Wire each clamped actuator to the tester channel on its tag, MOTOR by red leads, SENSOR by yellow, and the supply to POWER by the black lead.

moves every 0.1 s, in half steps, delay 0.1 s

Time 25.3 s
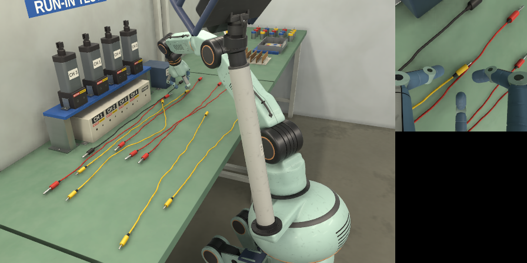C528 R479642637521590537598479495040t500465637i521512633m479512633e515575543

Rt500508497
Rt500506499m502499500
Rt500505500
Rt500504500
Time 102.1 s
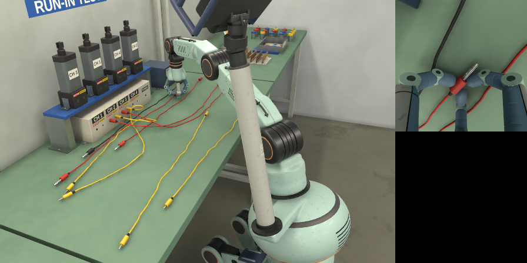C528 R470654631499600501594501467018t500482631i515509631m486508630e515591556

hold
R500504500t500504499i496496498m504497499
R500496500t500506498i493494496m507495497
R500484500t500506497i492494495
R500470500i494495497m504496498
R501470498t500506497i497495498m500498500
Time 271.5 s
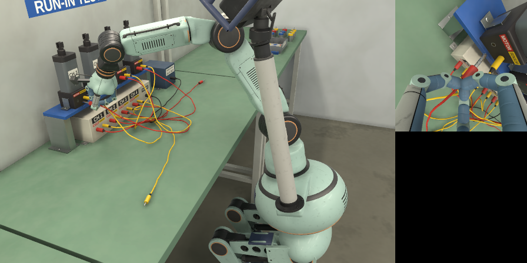C528 R408614516462588528514475596000t500494632i508503626m496508633e518555515

Rt500510494i496499499m512487489
hold
Rt500510493i495499498m512487488
Rt500511492i494498497m513487487
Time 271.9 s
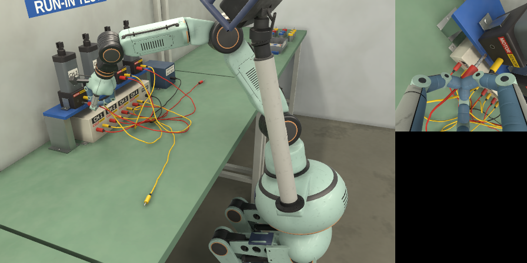C528 R408614516462588528514475596000t500494633i509503628m496508634e518555515

hold
hold
R490496505499498498500
R481494509497498495500
R481496507
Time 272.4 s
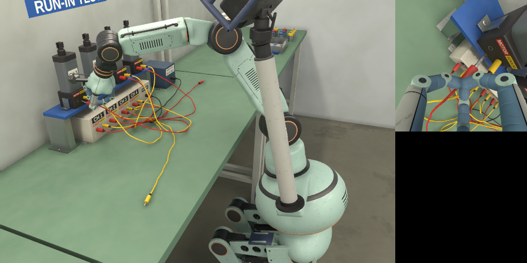C528 R406613517463589527513476596000t500494633i509503628m496508634e515557515

R486498504
R490500505
R490500505
R493500502
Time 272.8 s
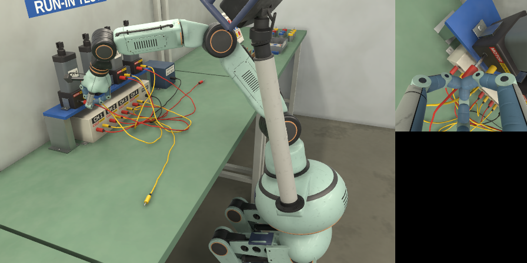C528 R404613518463589527513476596000t500494633i509503628m496508634e513558515

hold
hold
R493500502
R486500506503500505500
R483500507507500512500
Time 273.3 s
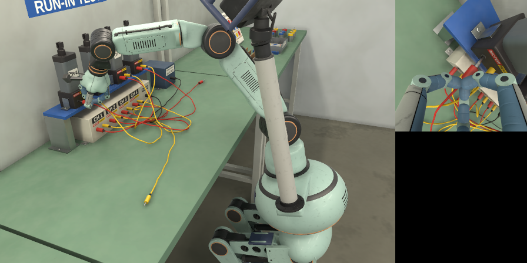C528 R402613519463589527513476596000t500494633i509503628m496508634e512559515

R483498509509500519500i493498497m514486486
R480502511507500519500t500513490i492497495m516485484
R481500507506498514500t500514489i490496493m517484482
R476502511503498509500t500515488m518484481
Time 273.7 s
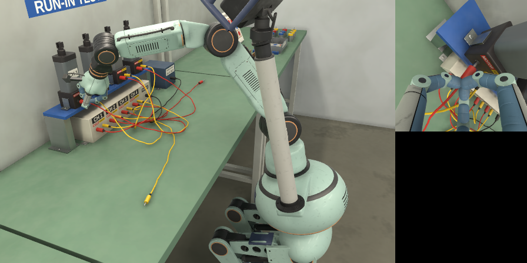C528 R400613520453582532516473595000t500494633i508503628m496508634e515557515

R471502512i490496493
R478500510
hold
hold
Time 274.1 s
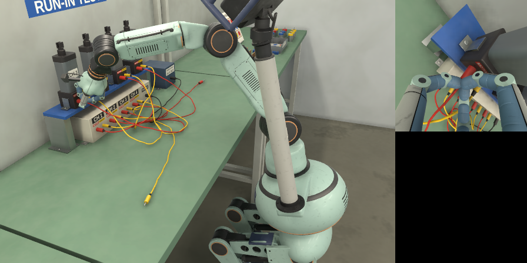C528 R397612521451581532516472595000t500494633i508503628m496508634e513558515

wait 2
R494502505t500514489m518486482
R501502502t500506494i496499498m510491489
R504502501500500500500t500494498i504504502m496499496
R504498501t500487501i509507505m487501499
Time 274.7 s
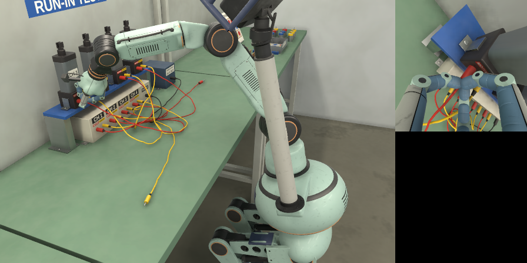C528 R397613521451581532516472595001t500493633i508503628m496508634e514557515

R509484497t500486501m485502499
R521468492t500490501i508506504m485503501
R539458482t500497499i503502501m489503500
R554460474501498498500t500498499i503502500m496502500
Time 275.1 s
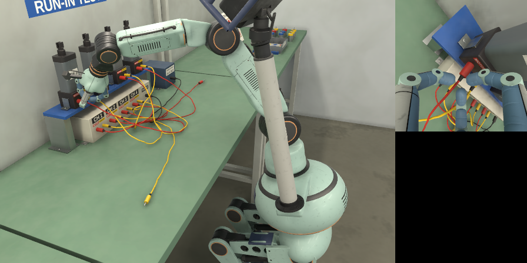C528 R401608520451581532516472595025t500479633i517510633m482510632e519554515

R558478461500482492500t500499500m500501501
R553496449503466484500
R546514443504454478500
R539526439503450476500m501500500
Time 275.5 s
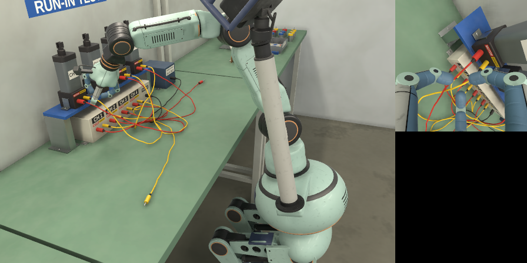C528 R413604510452584525497470595029t500478633i519511632m480511633e528550516

R540530437503446478500
R540532435502444480500
R542530437499446481500
R542530435499444483500
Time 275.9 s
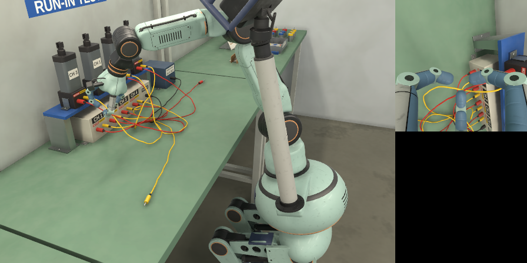C528 R422611496459591509455472585029t500478633i519511633m480511633e531548517

R544530436498442485500
R544532438498444487500
R544534436497442491500
R547532435496442493500
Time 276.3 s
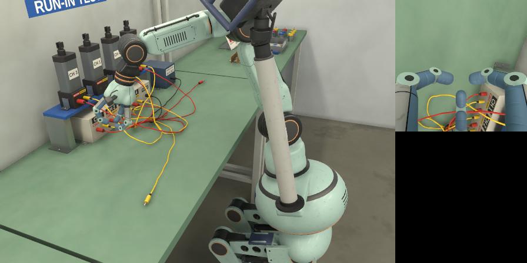C528 R432618481468595492421479558029t500478633i519511633m480511633e533547517

R549532435493442494500
R549534433493442496500
R549534435492442500500
R551534434489442501500
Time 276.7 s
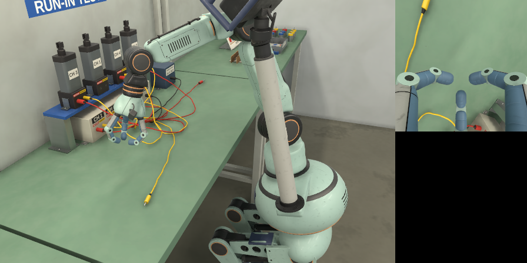C528 R443625466479595476403483519029t500478633i519511633m480511633e534547516

R553534435489444503500
R553538435488446505500
R551546434491456503500
R545552440493470502500
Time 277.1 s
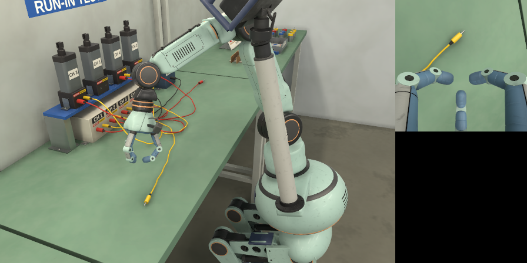C528 R455633451489592462404480480029t500478633i519511633m480511633e533547515

R535548452
R525538466498496499500
R512520483
R504506495
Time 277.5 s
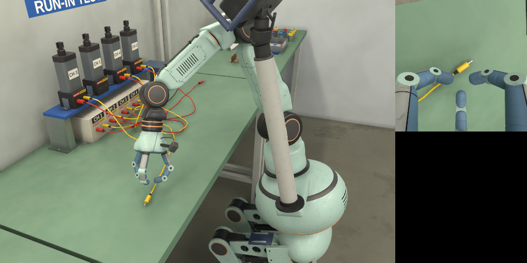C528 R462643441492591459407479471029t500478633i519511633m480511633e531548512

hold
hold
R497518497500504500500
R493536494500506500500
